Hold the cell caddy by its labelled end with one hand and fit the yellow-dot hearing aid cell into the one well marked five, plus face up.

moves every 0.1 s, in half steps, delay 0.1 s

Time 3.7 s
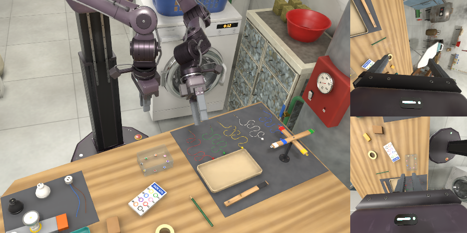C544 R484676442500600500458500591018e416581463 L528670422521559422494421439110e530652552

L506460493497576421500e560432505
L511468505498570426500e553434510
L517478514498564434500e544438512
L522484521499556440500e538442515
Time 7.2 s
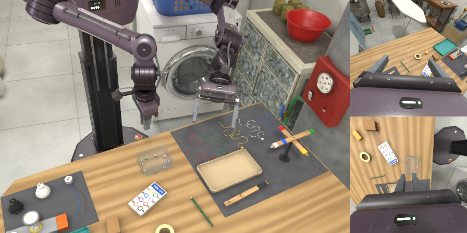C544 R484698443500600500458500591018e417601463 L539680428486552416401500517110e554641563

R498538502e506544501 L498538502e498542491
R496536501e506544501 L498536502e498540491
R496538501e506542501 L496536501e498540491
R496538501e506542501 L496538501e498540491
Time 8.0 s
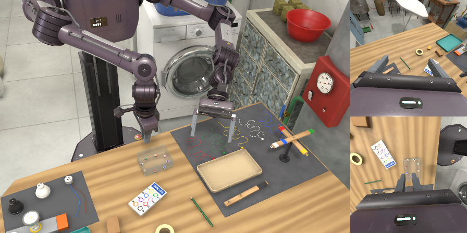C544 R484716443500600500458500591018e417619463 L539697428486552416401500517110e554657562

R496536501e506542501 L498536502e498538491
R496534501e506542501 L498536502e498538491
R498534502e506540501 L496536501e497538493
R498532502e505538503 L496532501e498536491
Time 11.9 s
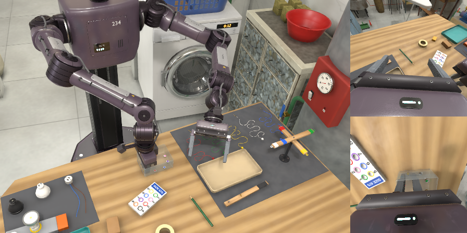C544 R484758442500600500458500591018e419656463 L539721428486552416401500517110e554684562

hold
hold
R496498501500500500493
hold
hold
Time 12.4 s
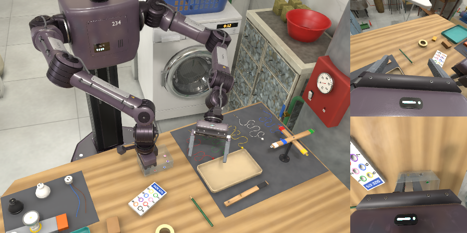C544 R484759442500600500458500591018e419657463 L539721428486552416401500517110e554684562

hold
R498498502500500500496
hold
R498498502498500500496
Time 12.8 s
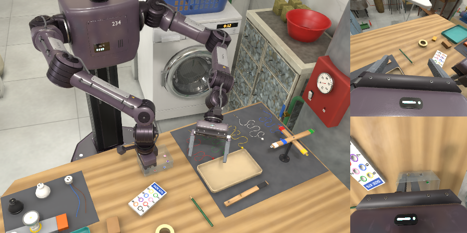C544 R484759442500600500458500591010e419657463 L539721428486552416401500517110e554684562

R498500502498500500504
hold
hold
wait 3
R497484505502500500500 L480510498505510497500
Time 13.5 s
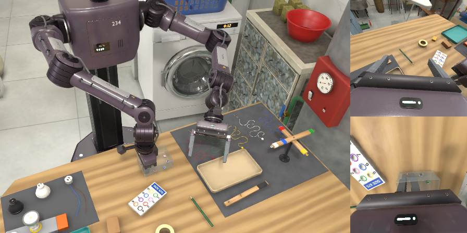C544 R484759442500600500458500591010e419657463 L539721428486552416401500517110e554684562

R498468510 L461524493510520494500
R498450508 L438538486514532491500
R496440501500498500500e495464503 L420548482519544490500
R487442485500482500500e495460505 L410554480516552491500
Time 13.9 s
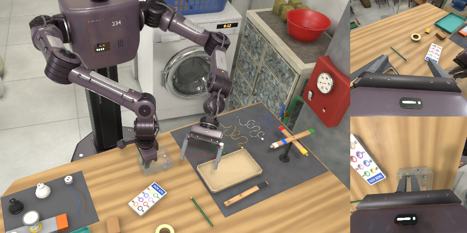C544 R484751443500600500458500591011e418653463 L529728426473560425406502535110e552684556

R474458470500464500500e491468502 L410556480514556493500
R465478457500448500504e488478499 L412556482509556496500
R458492448500438500500e489494495 L418548482506550501500
R457500443500434500504e487506493 L437536490503538503500
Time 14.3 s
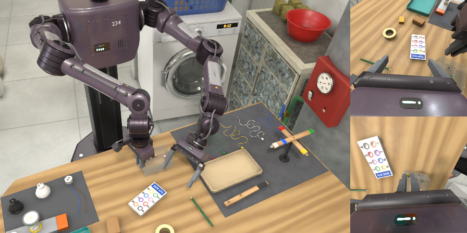C544 R479744435500600500432500573010e415645463 L510741421448567447429501571110e542681535

R457500443500432500500e488516491 L459518493500526502500
R457500445500432500500e486520491 L482508500
R459500446498434500500e490522492
R460500448498436500500e495524493 L499500506500500500500
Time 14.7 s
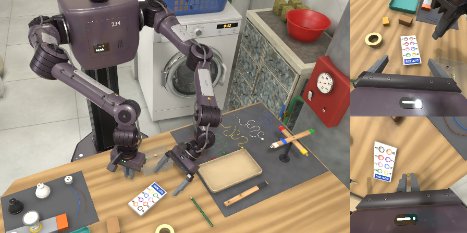C544 R470744422500600501405500531010e410647460 L503745419440567457441500581110e531679523

R463500453500442500500e501520496
R471500465500456500500e506514499
R480500479500470500500e506514499 L497498503
R490498492
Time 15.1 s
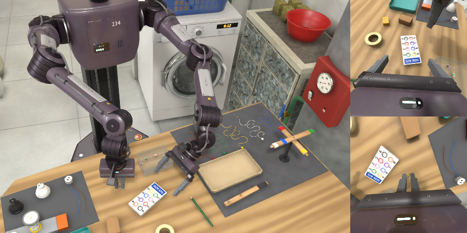C544 R463745413500600501400500493010e408649459 L503745419440567457442500581110e531679523

R496498499498496500500
hold
R499498504500500500500
hold
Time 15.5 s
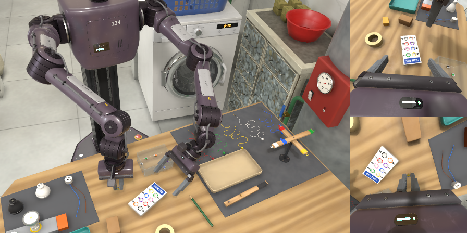C544 R463745412500600500401500489010e407650459 L503745419440567457442500581110e531679523

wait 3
L499498506
L498498508
hold
hold
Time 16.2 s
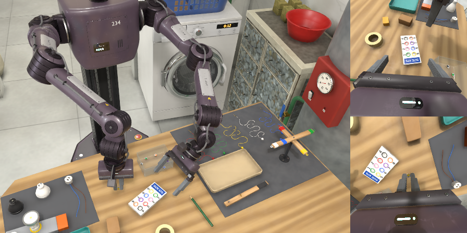C544 R463745412500600500401500489010e408650459 L503745419440567457442500581110e532679523

L499498504
hold
L496508501
L488524497
L483536494
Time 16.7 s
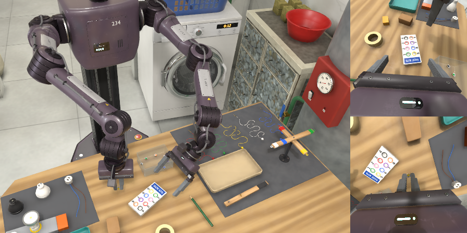C544 R463745412500600500401500489010e408650459 L503747419440567457441500581110e531679523

L485542493
L487538495
L490530500
R499498506 L493520503
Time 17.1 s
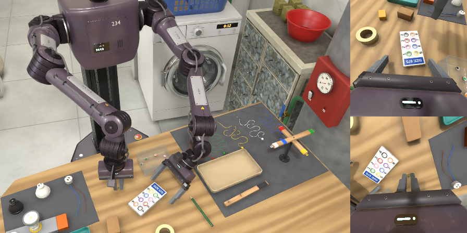C544 R463745412500600500401500489010e408650459 L500756417439567457442500581110e524682519

hold
hold
L499498506
hold
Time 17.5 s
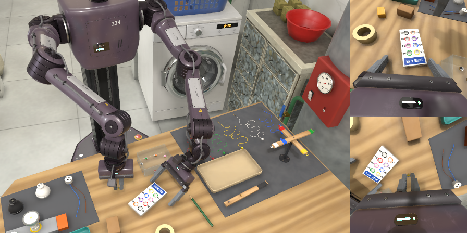C544 R463745412500600500401500489010e408650459 L500758416439567457442500581110e521683517

hold
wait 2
L496496509
hold
hold
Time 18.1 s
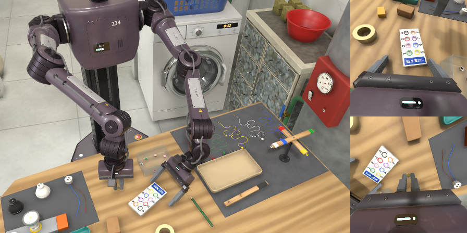C544 R463745412500600500401500489010e408650459 L499758416440567457442500581110e522683518

hold
L497498505500498500460
L497498505500498500460
L498498508500500500460
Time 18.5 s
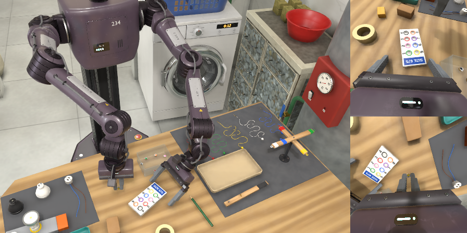C544 R463745412500600500401500489010e408650459 L499758416440567456441500581110e522684518

hold
hold
L499496506498500500460
L497496505498500500460
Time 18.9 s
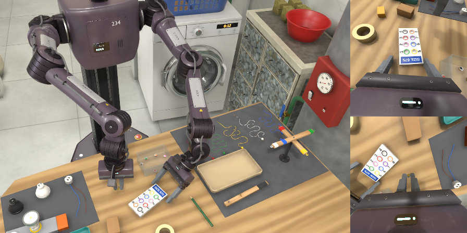C544 R463745412500600500401500489010e408650459 L499758417440567456441500581076e522684518

L497498505500500500460
L497498505500500500490
L497498505500500500490
L497498505500500500490
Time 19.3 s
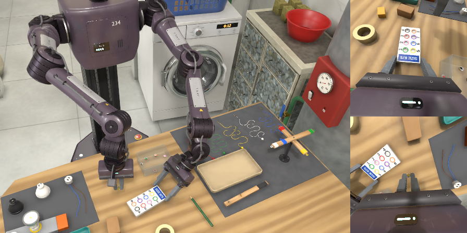C544 R463745412500600500401500489010e408650459 L499758416440567456441500581066e523684518

hold
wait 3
L494480507500498500504
L490464510502494500500
L476458515502484498500
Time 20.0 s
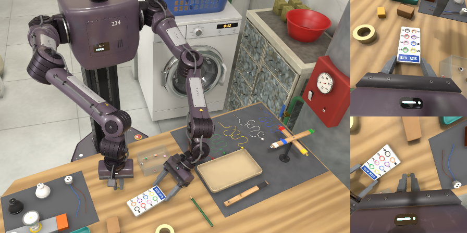C544 R463745412500600500401500489010e408650459 L499757416440567456441500581066e524683519

L461462520502474498500e547536554
L448474523500462498500e535558561
R497498503 L439486525500452498500e520562558
R489502512 L431492524498446500500e503554542
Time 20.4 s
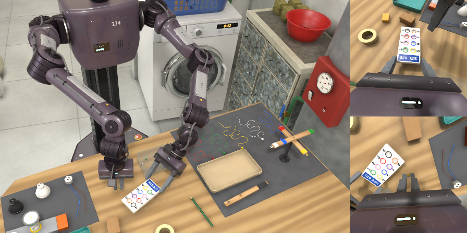C544 R463745412500600500401500489010e407650459 L492750420451569447426500567066e535690531

R483506523 L427494523498444502500
R478514532500498500500 L423498522500442502500
R478524536 L424500520500444500500
R485530531 L425504516498444500500
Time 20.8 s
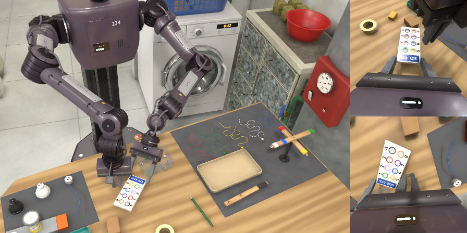C544 R460746416500600500401500488010e402649457 L476749425478569431405499530066e533701537

R494532525 L431508515496448499500
R500530516 L446520512494462501500
R502524511 L465536509496478501500
R503516507 L483536504498492500500
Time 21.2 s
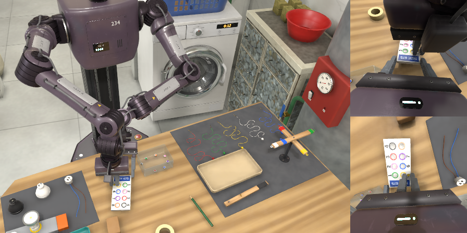C544 R458753421500600500401500488010e399651456 L463752428506568427400500492066e521708532

L497528503
L502512502
L502504502500500500500
R500498502
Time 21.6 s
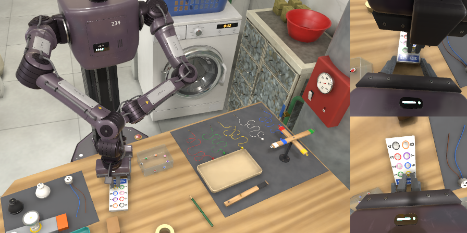C544 R458755421500600500401500488010e399653456 L460757428508567426401500488066e519708531

hold
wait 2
R502498502
R502498500
hold
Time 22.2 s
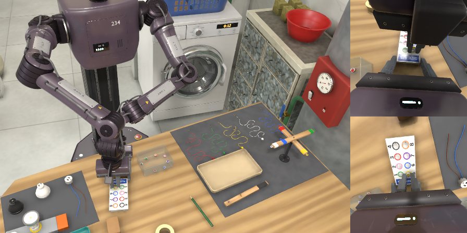C544 R458755421500600500401500488010e400653456 L460757428509567426401500488066e519708531

hold
hold
R499502504
R499508504498500500500
R497510503
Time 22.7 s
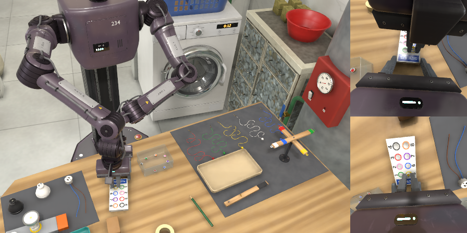C544 R458755421500600500401500488010e400653456 L460757428509567426401499488066e519708531

R497506503500500500510
R500502502500500500506
R502500502
hold
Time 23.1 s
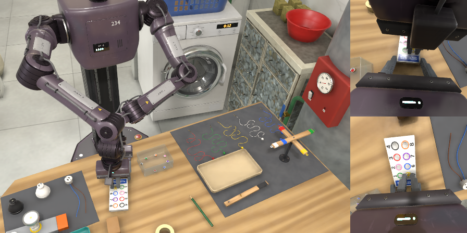C544 R458757421500600500401500488010e400654456 L460757428509567426401499488066e519708531

hold
hold
hold
hold
hold
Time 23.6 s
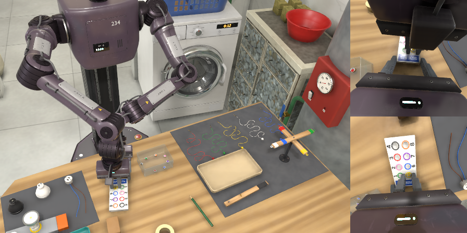C544 R458757421500600500401500488016e400654456 L460757428509567426401499488066e519708531

hold
R500490502
R500484502500500500484
hold
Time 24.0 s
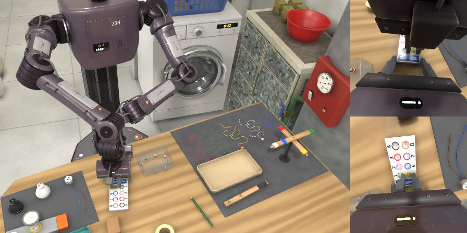C544 R458756421500600500401500488010e399654456 L460757428509567426401499488066e519708531

R499496504
hold
R500498502
R501502496
R500506490
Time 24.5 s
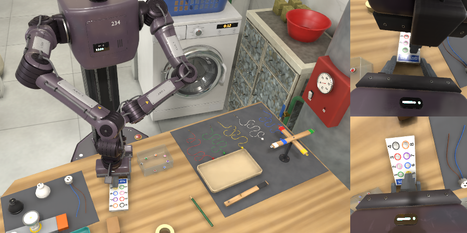C544 R458755421500600500401500488000e399653456 L460757428509567426401499488066e519708531

R499510494
R500510500
hold
R500502502
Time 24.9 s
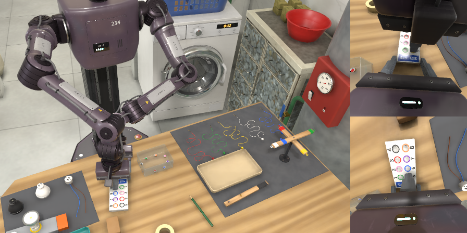C544 R458757420500600500401500488000e400654456 L460757428509567426401500488066e519708531

R500490502
R500476498
R501460488
R502448480500500500540
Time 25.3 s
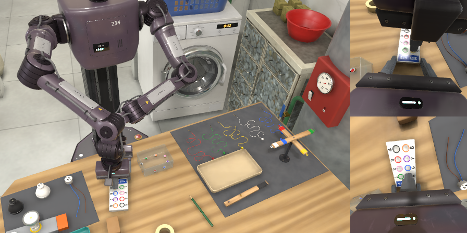C544 R458753419500600500401500488000e400652456 L460757428509567426401499488066e519708531

R504436482500500502540
R502430490500500502540
R501442496500500500540
R498460502500500500540e506476508
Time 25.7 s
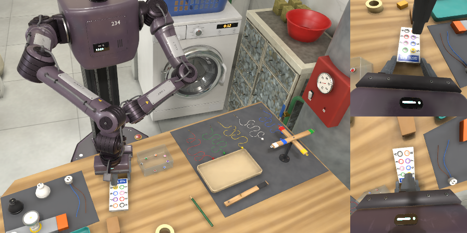C544 R459742415499600500401499488000e401647457 L460757428509567426401499488066e519708531

R499482504500500500536
hold
R500498502
hold
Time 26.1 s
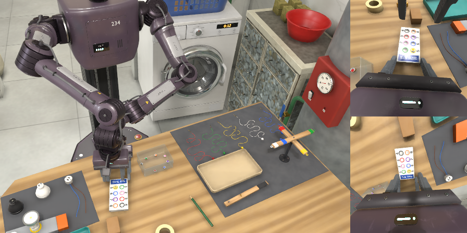C544 R459736415500600500401500488050e401643458 L460757428509567426401499488066e519708531

hold
hold
L503490503502502498490
L508474502502506498500
L519460496502514500500
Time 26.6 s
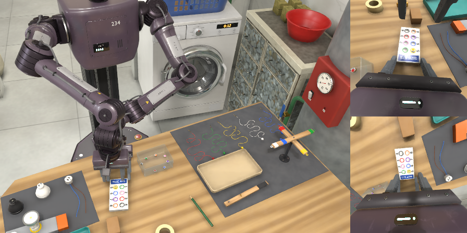C544 R459736415500600500401500488050e401643458 L460757428508567426401500489066e519708531

L534460495502524498500
L554472489502538498500
L569486487502552500500
L579496485502558500500
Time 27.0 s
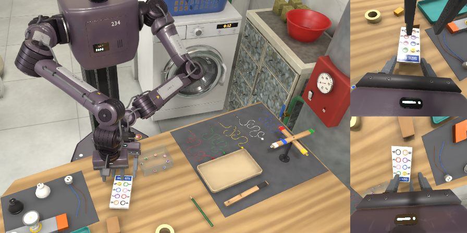C544 R459736415500600500401500488050e401643458 L467750426495569428400501507066e526706534

L580498483500560500500
L576498480500560502500
L573498477500558502500
L564500480500552502500
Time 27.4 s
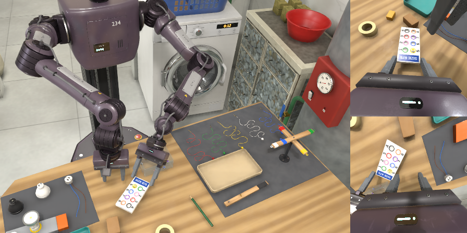C544 R459736415500600500401500488050e401643458 L484750422464569438414500550066e536696536

L551502483500544502500
L542510485498536502500
L531528491498524502500
L519534496498514502500
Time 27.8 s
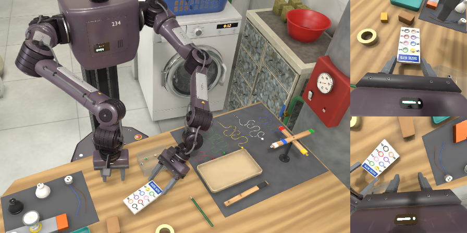C544 R459736415500600500401500488050e401643458 L497752418443568454436499577066e529685524

L510526500e446494465
L505514503498502500500
L501508506
L500508508
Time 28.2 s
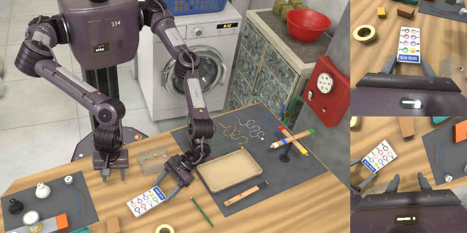C544 R459736415500600500401500488050e400643458 L500757416439567457442499582066e519683516

hold
L500510508500498498520
R500500502
hold
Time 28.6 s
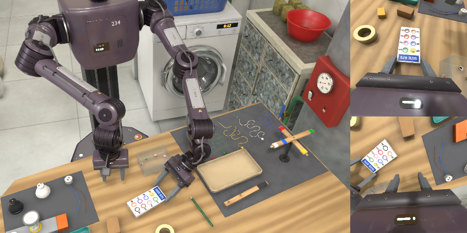C544 R459736415500600500401500488050e401643458 L500757416439567457442500581066e518683516

hold
L497502505
hold
L499496506
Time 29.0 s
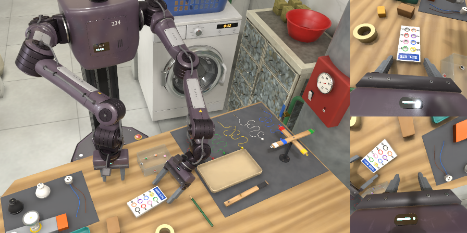C544 R459736415500600500401500488050e401643458 L500758416440567457442500581085e519684516

L500482510e515494505
L505460513e535484516
L512436519e548476523
L516424522
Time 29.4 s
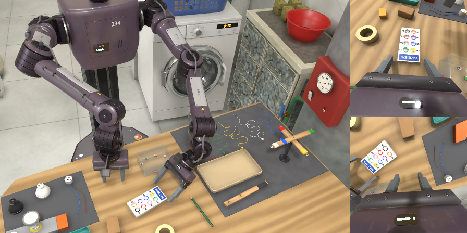C544 R459737415500600500401500488050e401643458 L501754417440567457441500581086e524682519

L518422520
L515434518
L510454512
L502474509
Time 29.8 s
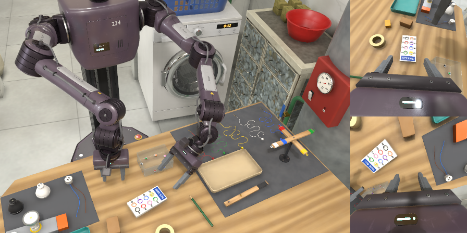C544 R459736415500600500401500488050e401643458 L505739420440567456441500581086e534676525

L499486504500502500500
hold
hold
L497500505
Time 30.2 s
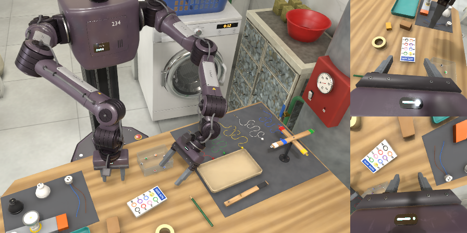C544 R459736415500600500401500488050e401643458 L506735421440567457442500581086e535675526

hold
hold
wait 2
L500500502
hold
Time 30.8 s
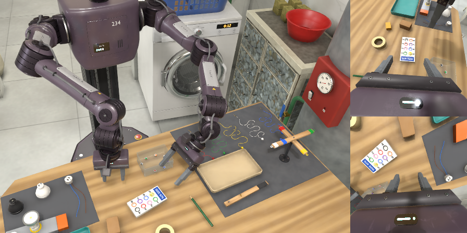C544 R459736415500600500401500488050e401643458 L506736421440567457442500581086e535675526

L498498502
hold
hold
hold
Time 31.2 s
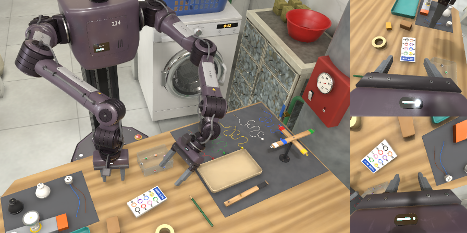C544 R459736415500600500401500488050e401643458 L506736420440567457442500581086e535675525

hold
hold
hold
hold
